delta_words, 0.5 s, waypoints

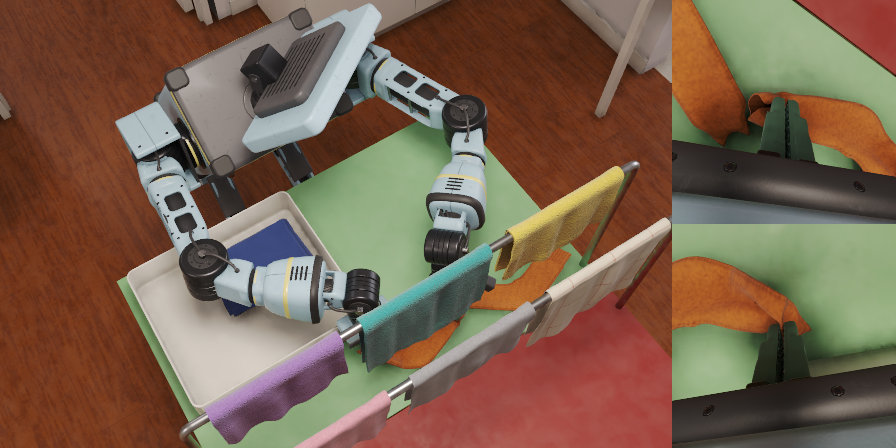R 4 1541 565, 7 99 -14, -85 -1 -52, 3. L 191 1543 634, 17 95 -27, -66 -10 -74, 2. Base. Camera 2372, -4 87 49, 100 4 0

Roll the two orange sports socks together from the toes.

R right 15 up 6 away 9 tipaway 0 close 2 L right 15 up 7 away 11 tipaway 0 open 1 B500499500
